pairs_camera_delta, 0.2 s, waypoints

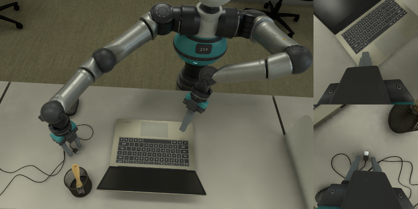R -311 168 936, 3 63 78, -58 64 -50, 35. L 102 90 959, -34 83 44, -80 -50 32, 0. Camera 880, 4 -59 -81

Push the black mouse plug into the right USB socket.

R: position x=+2 y=+1 z=-3 grip=-35 | L: position x=+0 y=+1 z=+0 rotation rx=-0.2 ry=-0.3 rz=-0.2 grip=+1
